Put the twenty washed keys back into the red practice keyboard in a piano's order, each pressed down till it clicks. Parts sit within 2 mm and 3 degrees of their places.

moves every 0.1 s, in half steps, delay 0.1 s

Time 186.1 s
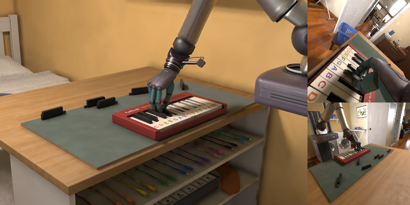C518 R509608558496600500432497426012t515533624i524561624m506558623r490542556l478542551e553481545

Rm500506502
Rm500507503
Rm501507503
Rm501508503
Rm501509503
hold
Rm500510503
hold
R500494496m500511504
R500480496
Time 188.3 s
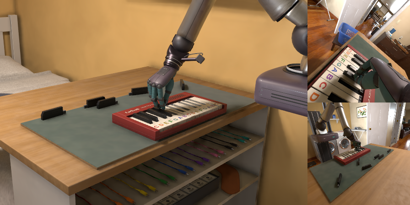C518 R510606558500600499432499427000t514542624i523549624m506550624r490540563l479539557e553480544

Rt502509497i500500501m500499499
Rt502514495i499498500m500497499r500501497l500500498
Rl500500498
Rr500501497l500500498
R504526507l500501498
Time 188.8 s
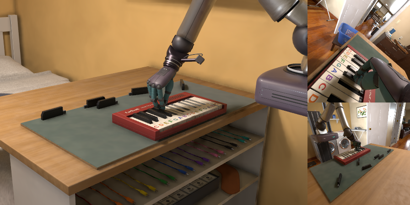C518 R510606558499600499432499427000t514541624i522546624m506549624r490541559l479539554e553480544

R504516507r499501498
R504502507503502498500
R503478510503504498500t502507497i500504500m500502499r500500501l500500501
R501458518502506499500t501495499i501508500m500510500r500499504l500499504
R498454539500516500500t501487501i501515502m500513501r500497505l500499503
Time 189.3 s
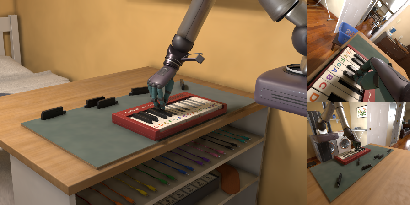C518 R510605558500600500431500428000t514543624i523550625m506550624r490541557l479540552e553479543

R497464565500528500500t500486502i501511501m500513502r500499507l500499506
R492482600500544500500t500490501i500510500
R488492628501556502500i500504499m500503500
R486498648501564502500
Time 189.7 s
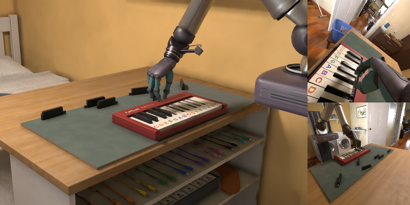C518 R509599568501600500421500438019t515530625i524563625m506565626r490540565l478539559e556477544

R487498657501568502500
R485498658501568502500
R486500653501566502500
R489504630501558502500
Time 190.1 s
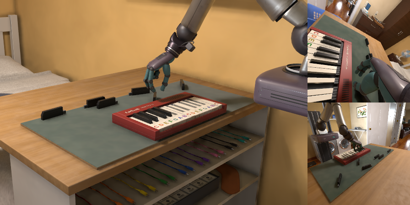C518 R506599593500600500404500472022t515528624i524565625m506565625r490540566l478539560e555481552

R493510605501546502500
R496518568501530502500
R498524539500518500500
R500522516
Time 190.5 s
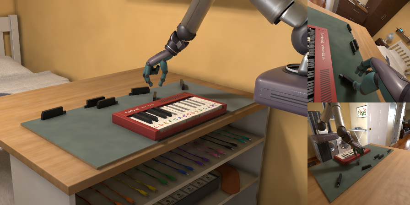C518 R504601613500600500400500500022t515528624i524565625m506565625r490540566l478539560e553487558

R501516506
hold
hold
hold
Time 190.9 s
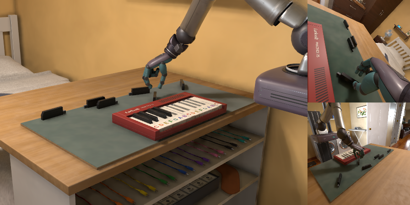C518 R504604615500600499400500504022t515528624i524565625m506565625r490540566l478539560e552489560

hold
R502508492
R502518485503500501500
R502530480
R501536483
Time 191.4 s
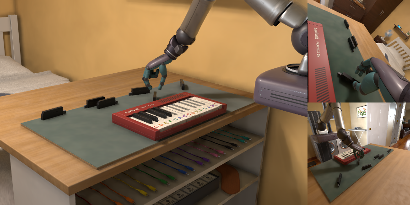C518 R504605614500600500400500504022t515528624i524565625m506565625r490540566l478539560e552490559

R503534489
R503528493t500505500i500496500m500495500
R503520498
R503512498t500505500i500496500m500495500
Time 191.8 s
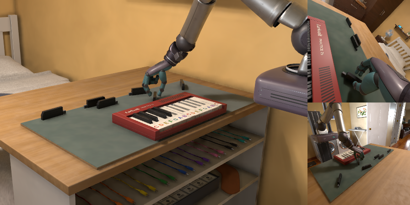C518 R504611612500600501400500504021t515529624i524565625m506564625r490540566l478539560e551492560

Rt500504500i500496500m500495500
Rt500504500i500496500m500495500
Rt500504500i500496500m500495500
Rt500499500i500496500m500500499
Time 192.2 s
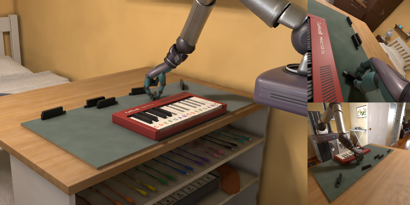C518 R504613611500600501400500504009t515535625i524559625m506558626r490540566l478539560e550493561

Rt500501499i500499500m500498499
Rt501507498i499499499m500496498l501500499
Rt501513496i499497498m500494498r500500497l501501498
Rt501515495i499495498m499493497l501501497
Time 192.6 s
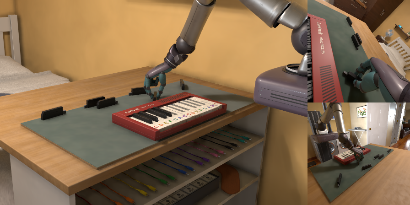C518 R504613611500600501400500504008t515534624i524558625m506557625r490540566l478539559e550493561

Rt501514496r500500497
Rt501513496i499494498r500500497l501500498
R503492501r500500497l500500498
R503480501l500500498
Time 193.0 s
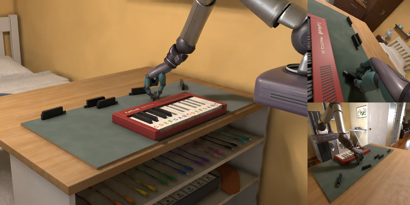C518 R504613611500600501400500504006t515536624i524558625m506557625r490540562l479540556e550493561

R502456499500502500500r500500497l500500498
R501424497500504500500
R504414491500512500500r500501497l500501498
R508424481498526501500
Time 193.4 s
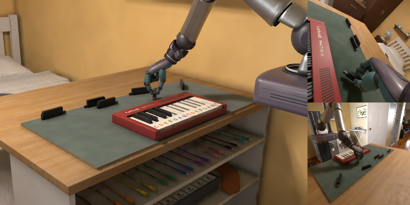C518 R504607611500600501400500505006t515536624i524558625m506557625r490540559l479540554e552489558

R509450464498546501500
R511474449500570500500r500501499l500501498
R516490432500588500500
R521496422500602500500e497468383
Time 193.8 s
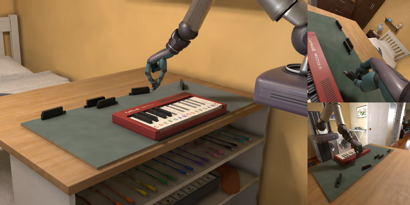C518 R504597607499600500404499528006t515536624i524558625m506557625r490541557l478541552e555479549

R525500417499608498500r499501499e488484363
R526502415499610498500
R524500416500612500500
R522500417502612499500
